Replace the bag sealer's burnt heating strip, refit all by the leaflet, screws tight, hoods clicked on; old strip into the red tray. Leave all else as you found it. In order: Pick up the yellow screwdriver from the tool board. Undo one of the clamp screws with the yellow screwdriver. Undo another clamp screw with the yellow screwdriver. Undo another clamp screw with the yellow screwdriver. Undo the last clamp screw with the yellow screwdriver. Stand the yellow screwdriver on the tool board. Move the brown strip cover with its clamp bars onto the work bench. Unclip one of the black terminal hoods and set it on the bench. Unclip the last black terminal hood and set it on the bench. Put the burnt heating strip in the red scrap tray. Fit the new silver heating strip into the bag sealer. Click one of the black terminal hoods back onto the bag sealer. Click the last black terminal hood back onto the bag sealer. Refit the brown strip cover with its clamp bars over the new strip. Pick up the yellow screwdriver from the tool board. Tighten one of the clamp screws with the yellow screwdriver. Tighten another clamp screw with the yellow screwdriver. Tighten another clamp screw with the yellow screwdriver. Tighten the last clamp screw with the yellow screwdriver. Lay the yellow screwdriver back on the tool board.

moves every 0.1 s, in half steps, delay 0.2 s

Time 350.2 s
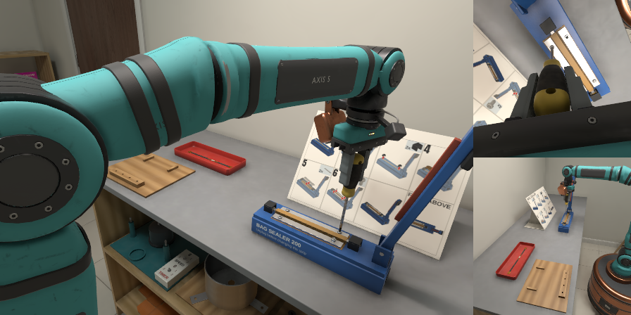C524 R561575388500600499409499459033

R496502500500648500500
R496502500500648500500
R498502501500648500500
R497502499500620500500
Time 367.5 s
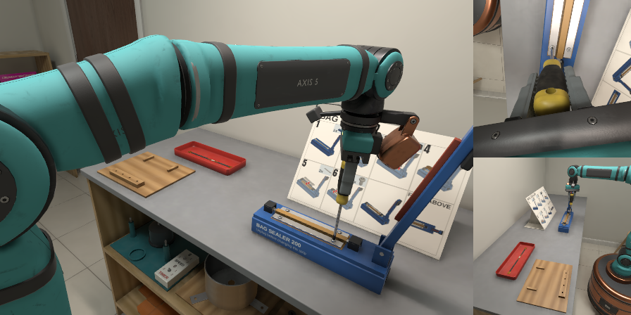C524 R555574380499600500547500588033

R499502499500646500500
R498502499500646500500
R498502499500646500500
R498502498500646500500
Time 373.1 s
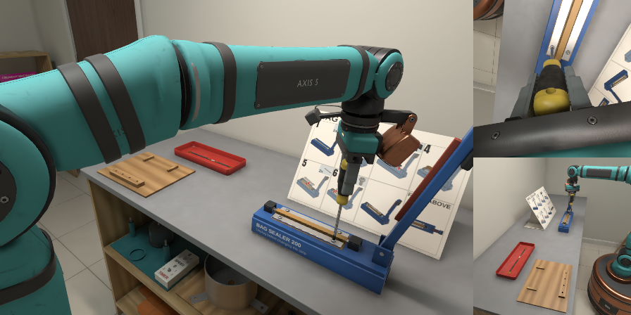C524 R555575380499600501531500595033

R499502498500648500500
R499502499500646500500
R498502499500646500500
R498502499500646500500
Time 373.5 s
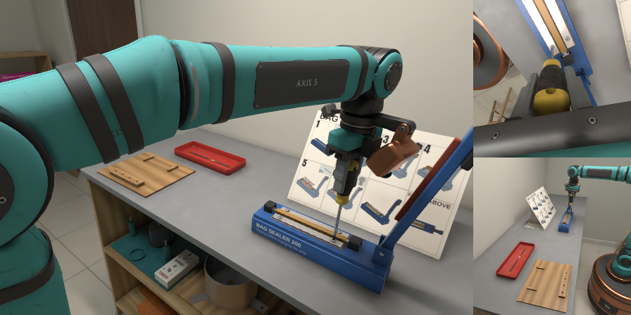C524 R555575380500600501586500551033

R498502498500646500500
R498502498500644500500
R498496499500610500500
R499490498
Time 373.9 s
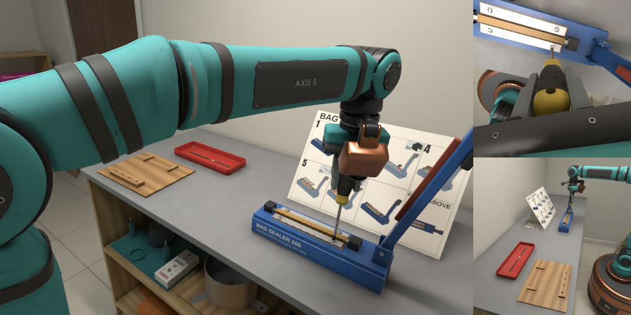C524 R555575380500600501593500464033

R499488498500492500500
R497488497500430500500
R496494498500384500500
R497498499500364500500
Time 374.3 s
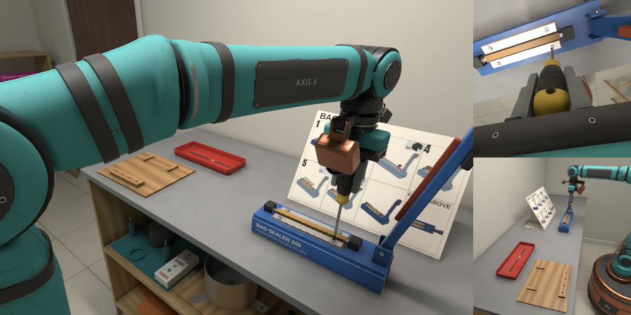C524 R555574380500600500579500439033

R497500499500358500500
R498500498500358500500
R498498498500358498500
R496496499500358498500
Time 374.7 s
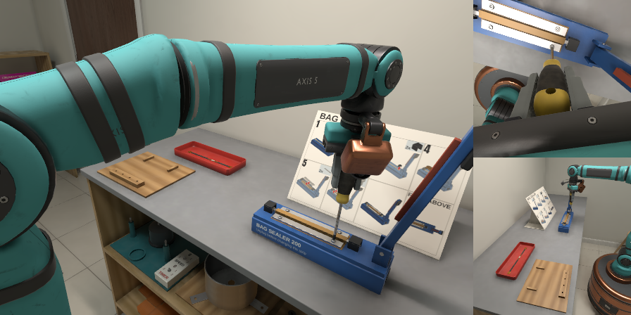C524 R555574380499600500600500508033

R496496499501356498500
R496496499500356500500
R497496500500356500500
R497498499500356500500
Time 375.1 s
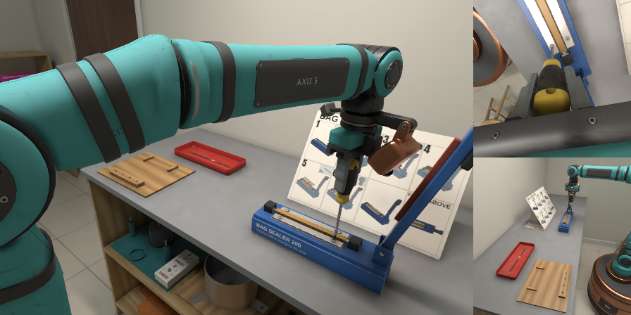C524 R555574380500600500571500570033

R497498499500356500500
R498498498502356500500
R498496498502356500500
R498496498502356500500
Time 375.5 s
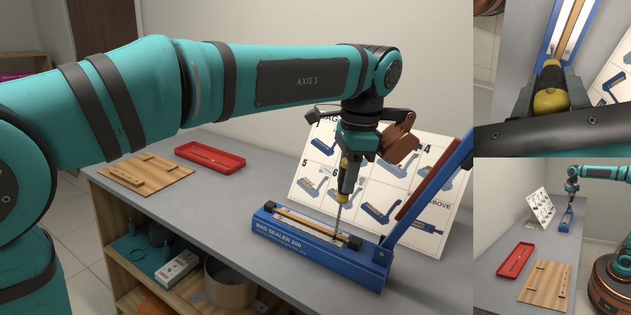C524 R555574380499600500498500600033

R496496498500356500500
R497496498500356500500
R496496498500356500500
R497496499500356500500
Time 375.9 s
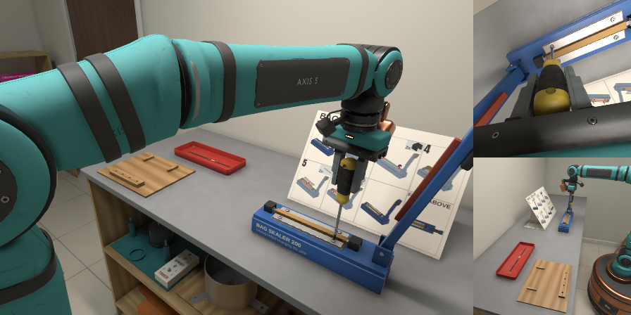C524 R555574380500600500420500560033

R497498499500356500500
R498498498500356500500
R498498498500356500500
R499496498500358500500
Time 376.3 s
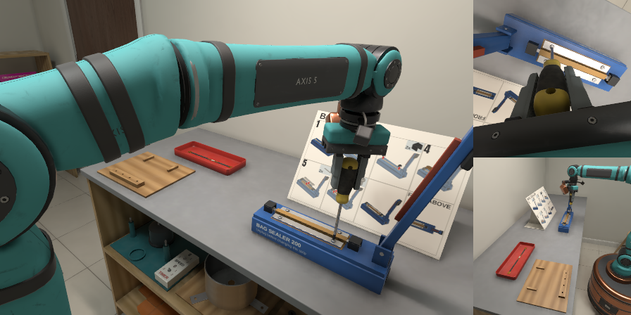C524 R555574380500600499400500494033

R498500499500384500500
R498504499500428500500
R497506500500496500500
R497504500500562500500
